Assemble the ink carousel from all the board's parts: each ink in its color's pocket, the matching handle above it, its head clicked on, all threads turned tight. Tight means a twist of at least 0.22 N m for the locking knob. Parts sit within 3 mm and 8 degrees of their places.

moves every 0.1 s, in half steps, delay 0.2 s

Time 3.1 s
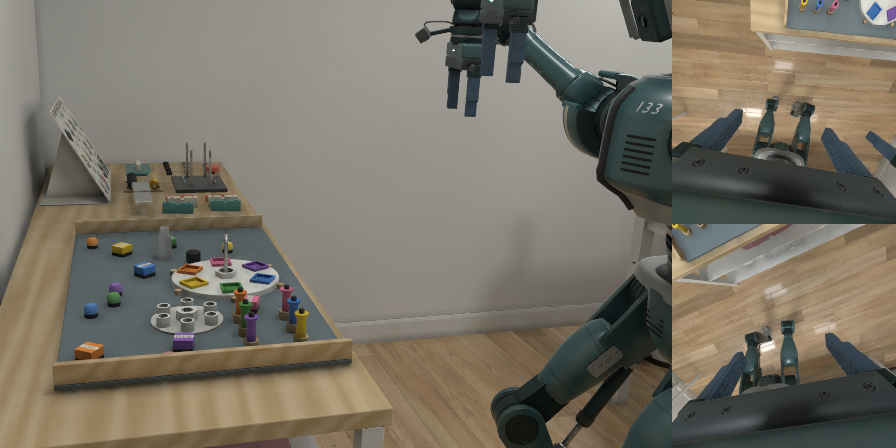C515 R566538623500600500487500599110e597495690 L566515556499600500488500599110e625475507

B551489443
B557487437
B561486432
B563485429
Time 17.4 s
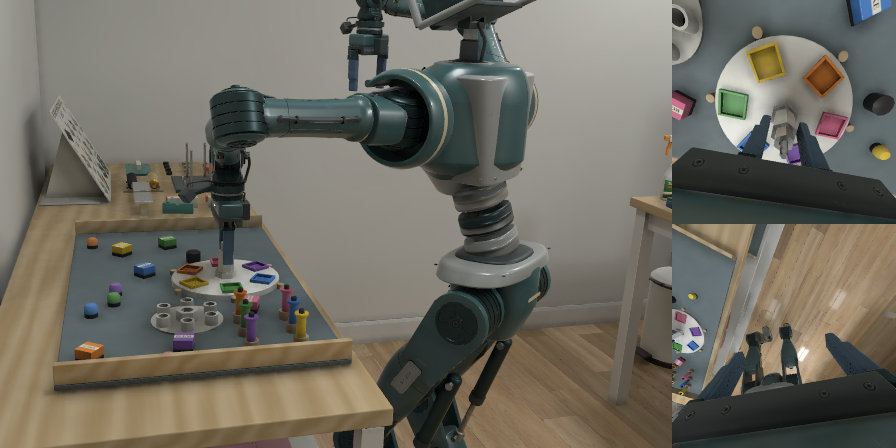C515 R524538719500600500557500582110e593495748 L451617620498600500472499596037e466535551

L500460500502488500500
L500442500502480500503
L500432498500474498504
L501426496500468498500
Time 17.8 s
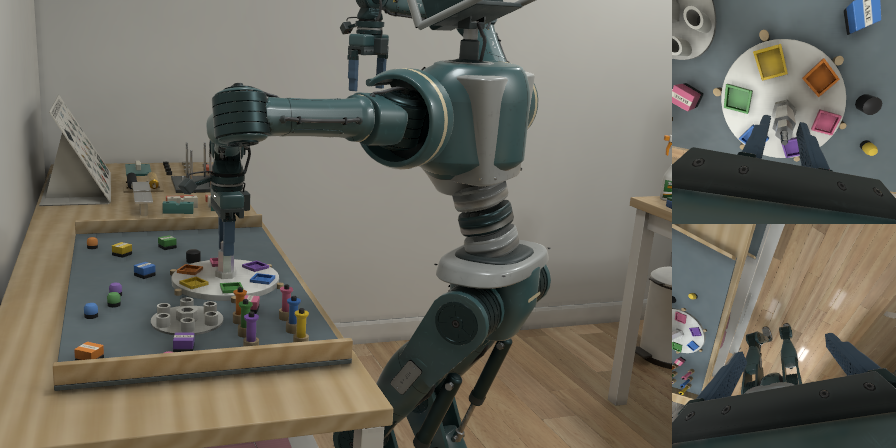C515 R524538719500600500557500582110e593495748 L451609620498600501463498593037e468533549

L504430490500464500500
L507440483500462500500
L513466472498462500504
L517502458498462500500
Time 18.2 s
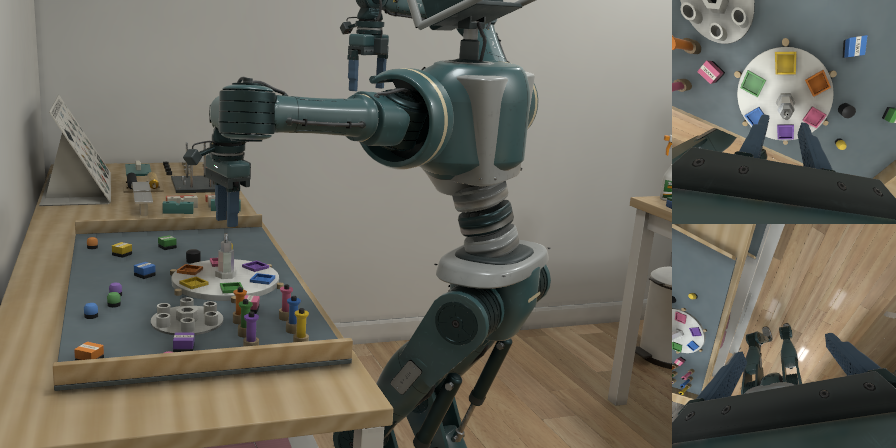C515 R524538719500600500557500582110e593495748 L452594618498600501440498580041e471532544

L521524449500462500500
L521530447500464500500
L521530449500464500500
L523530449500464500500
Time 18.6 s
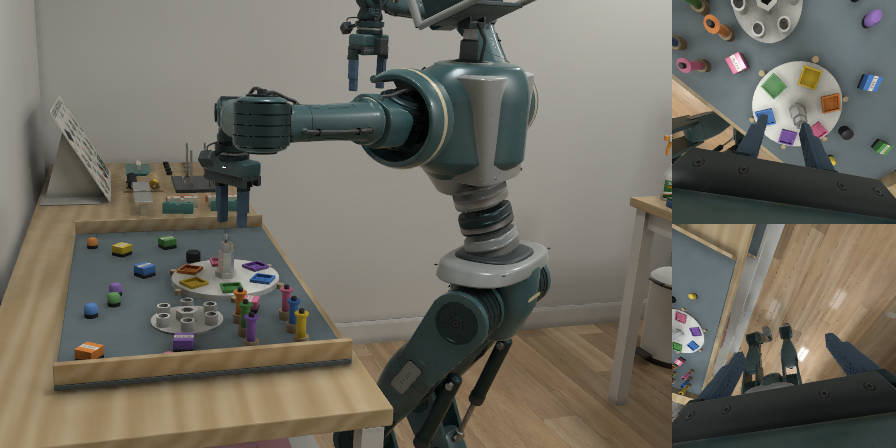C515 R524538719500600500557500582110e593495748 L456597607498600500419498559045e479536535

L523530447500464500503
L524530443500462500500e562534458
L524534441500462500500
L525540439500464500500
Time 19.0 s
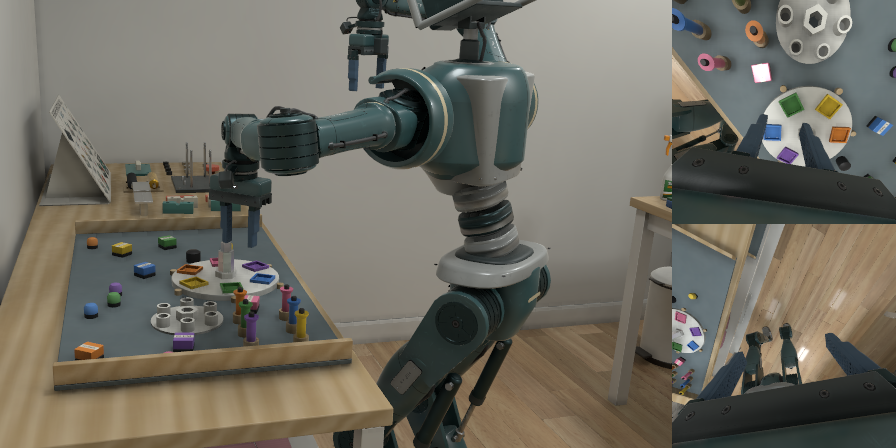C515 R524538719500600500557500582110e593495748 L462603595498600500406498534048e491543526

L524546441500468498500
L518548454500474500500
L511542471500482500500
L506534487
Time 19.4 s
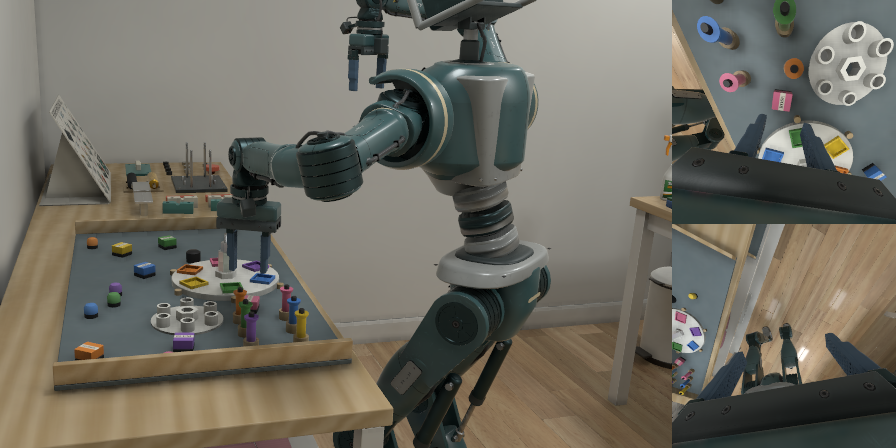C515 R524538719500600500557500582110e593495748 L467613583498600501401498510048e505547519

L501524496
L500514502
L500506502e491490503
hold
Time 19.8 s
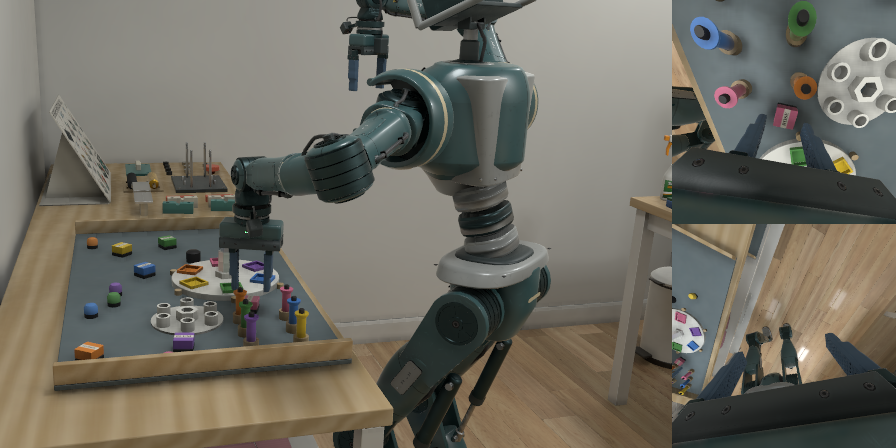C515 R524538719500600500557500582110e593495748 L468619582499600501400499507048e506547519

hold
hold
L498512500500498500500
L496524499
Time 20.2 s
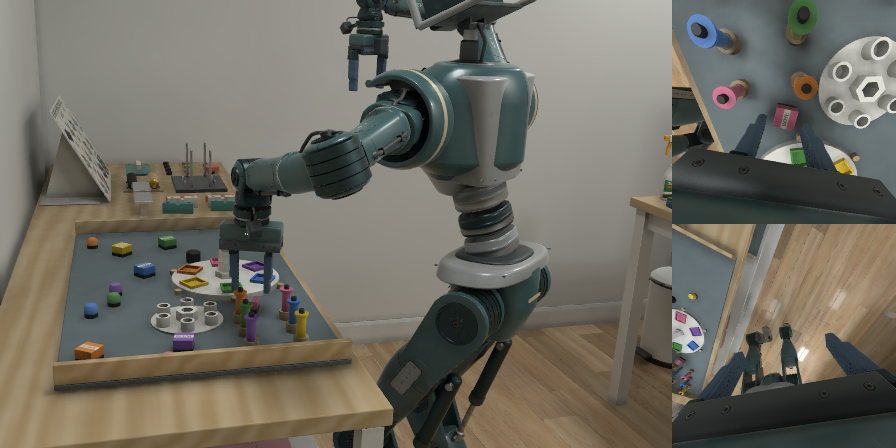C515 R524538719500600500557500582110e593495748 L468619582499600501400499507048e505546519

L498528500498500500500e479482506
L500526500e476478508
L500520500e483486507
L498512500e491492503
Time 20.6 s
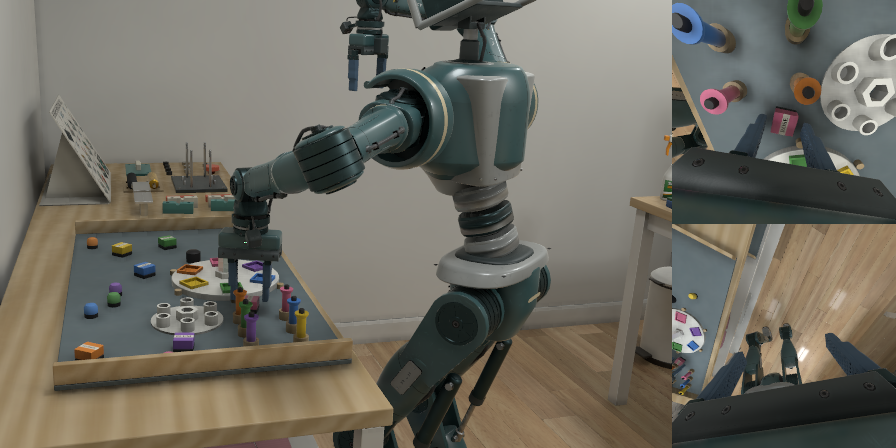C515 R524538719500600500557500582110e593495748 L467624582499600500400499506048e503544520

hold
hold
hold
L502500500500500500474
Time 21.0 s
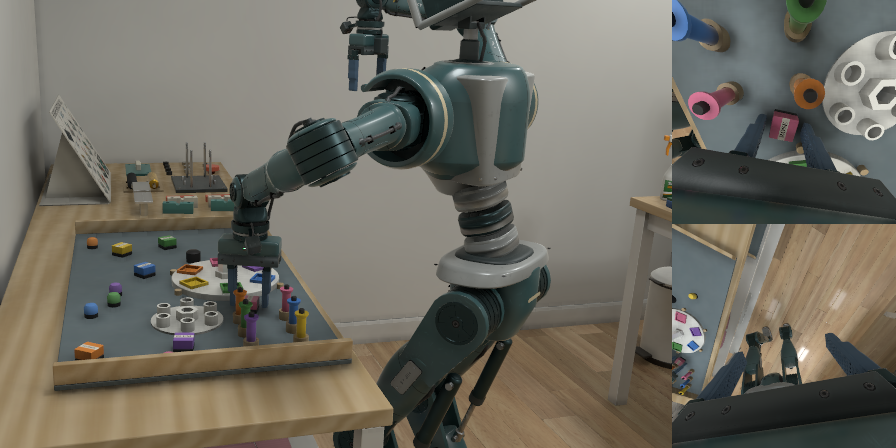C515 R524538719500600500557500582110e593495748 L467626582499600500400499506048e500542521

hold
hold
hold
hold
hold
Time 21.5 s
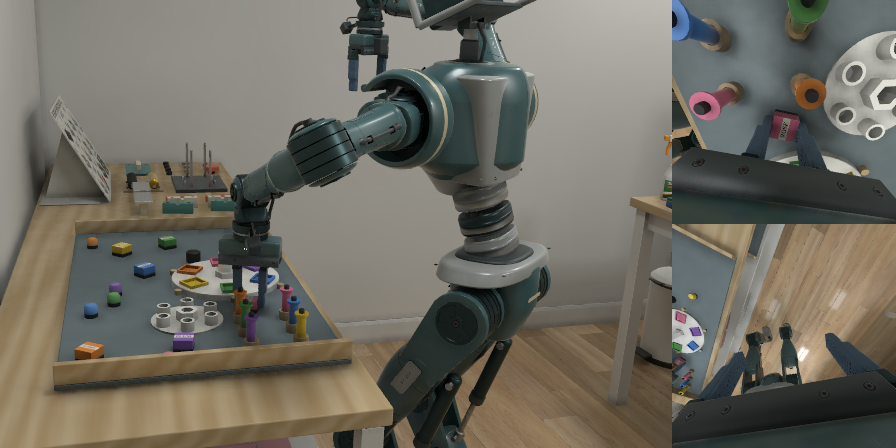C515 R524538719500600500557500582110e593495748 L467626582499600500400499506031e500542521

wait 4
L498488500500498500500
L497474504
L496460511500498500500
L492450521500496500500
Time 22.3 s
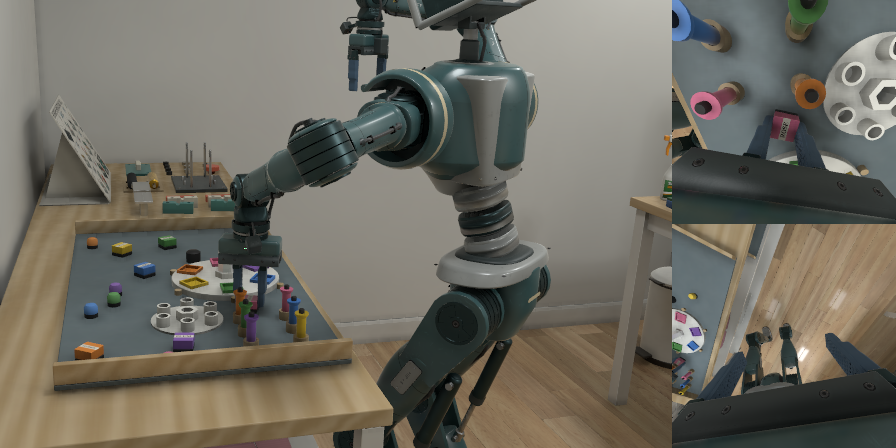C515 R524538719500600500557500582110e593495748 L467624582499600500400499505031e501542520

L488440536500494500500
L481436553500492500500
L476438567500490500500
L473442572500490500500
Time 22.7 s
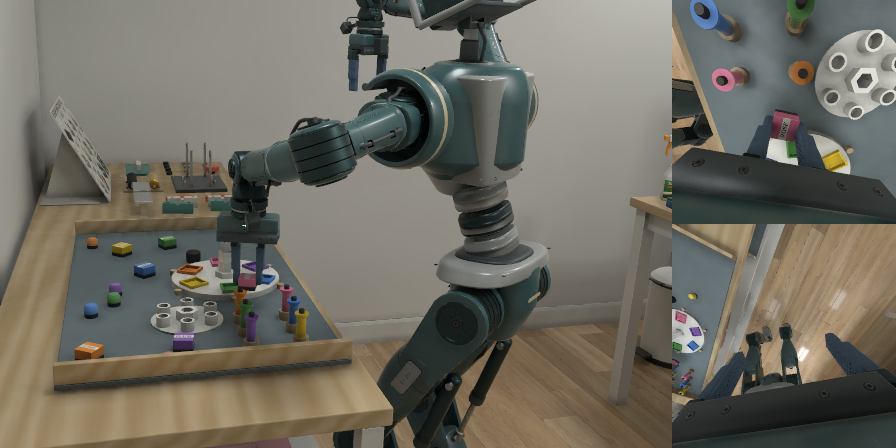C515 R524538719500600500557500582110e593495748 L465614587499600500400499502031e499542521

L470446578500488500500
L470452580500488500500
L469456584500488500500
L469462586500488500500
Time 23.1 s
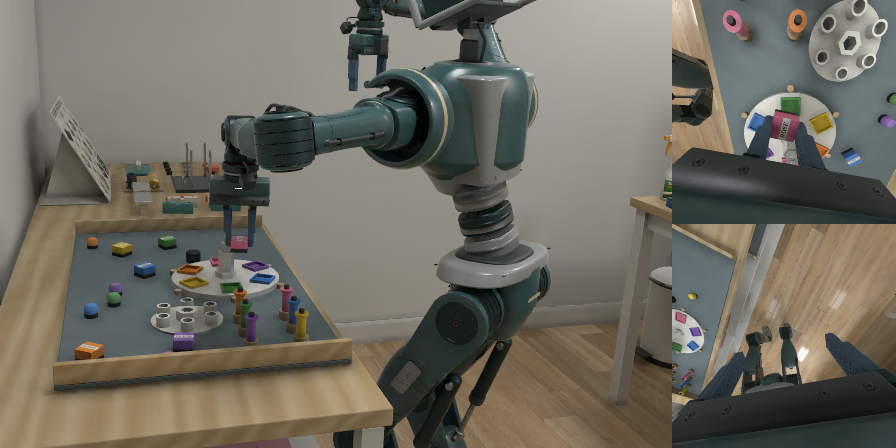C515 R524538719500600500557500582110e593495748 L459601602499600500400499494031e483539531

L468474588500488500500e441472583
L468490590502486500500e449472584
L469518584502488502500
L473548572500490502500
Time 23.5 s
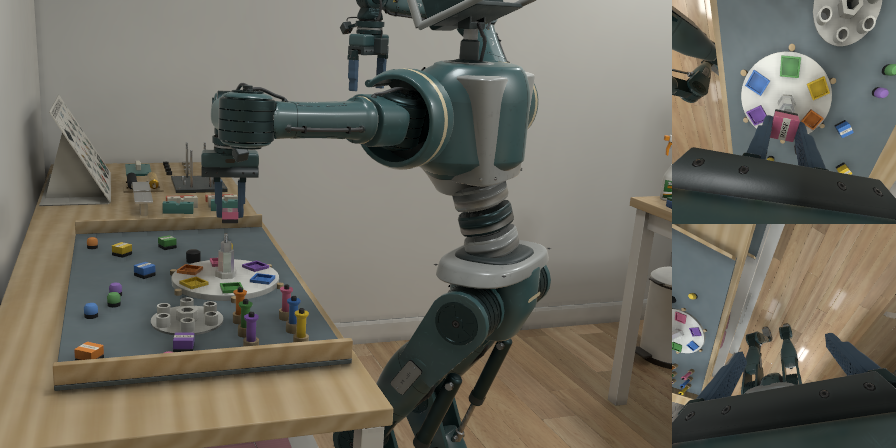C515 R524538719500600500557500582110e593495748 L451593624499600500401499483031e465532553

L479574551500490500500
L486588532502490500500
L493582515
L499568504502496502500
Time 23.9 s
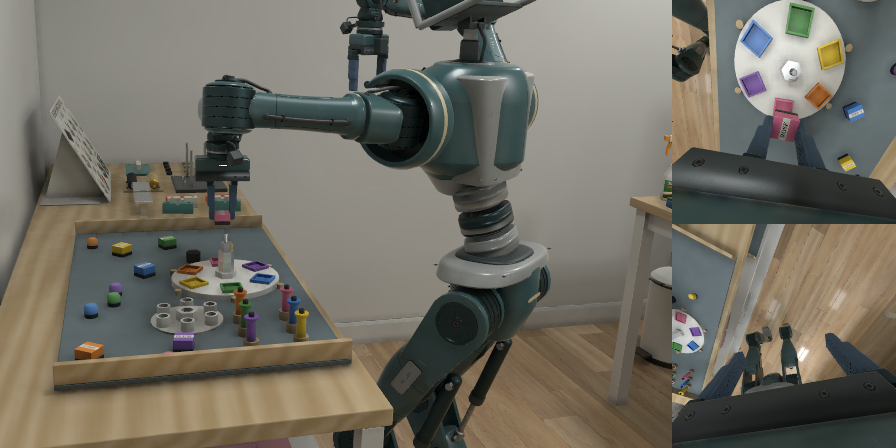C515 R524538720500600500557500582110e593495748 L446602637499600499403499476031e460533565

L500550500
L500534498500498500500
L500520498
L500510498
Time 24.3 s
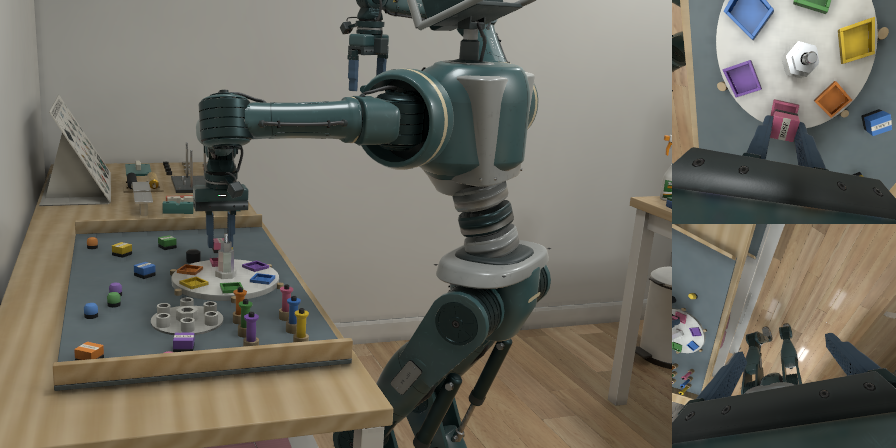C515 R524538719500600500557500582110e593495748 L445618639499600500404499472031e458540569

L500504500
hold
hold
hold
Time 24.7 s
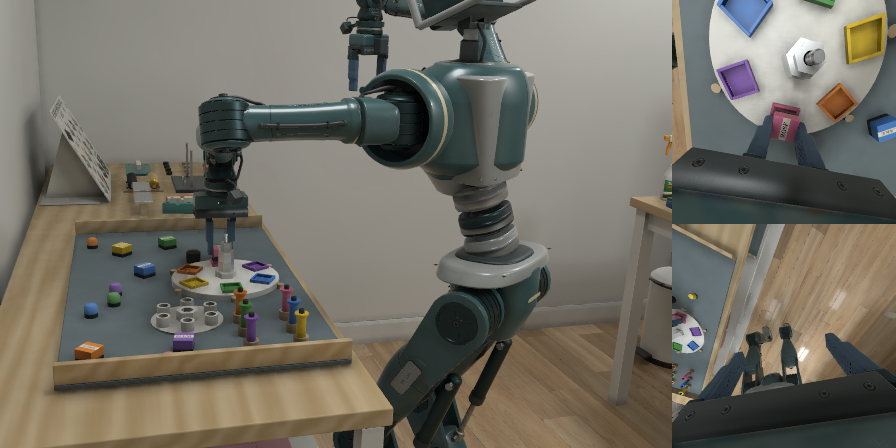C515 R524538719500600500557500582110e593495748 L445620639499600500404499472031e458541569

hold
L500502500
L500504500
L500506500
L500508500
L500508500
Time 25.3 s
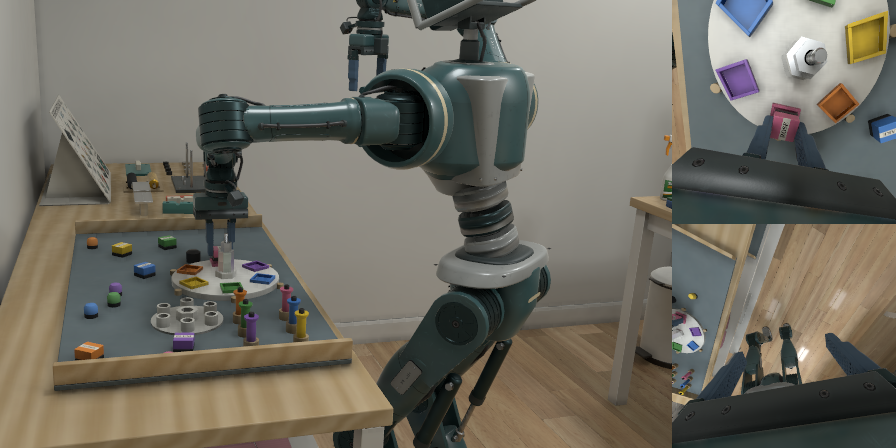C515 R524538719500600500557500582110e593495748 L445621639499600500404499472031e458541569

L500508500
L500508500500500498500
L500508500
L500506500
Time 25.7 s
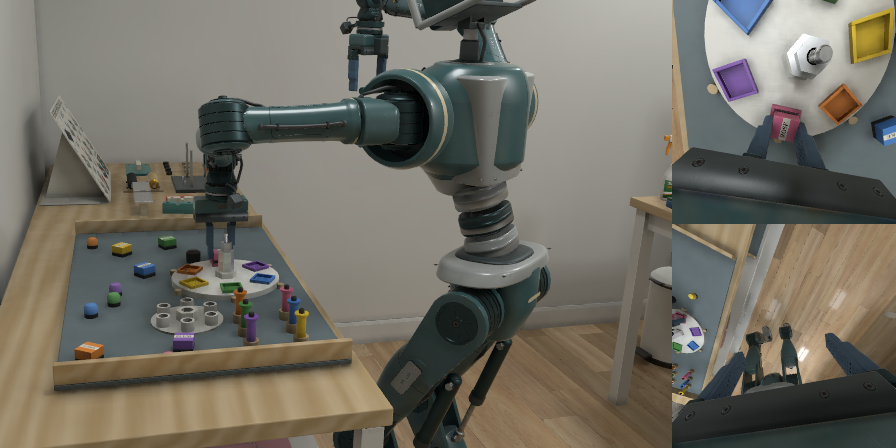C515 R524538719500600500557500582110e593495748 L445623639499600500404499472031e458542570

hold
hold
L500502500502500500510
Le500496500
hold
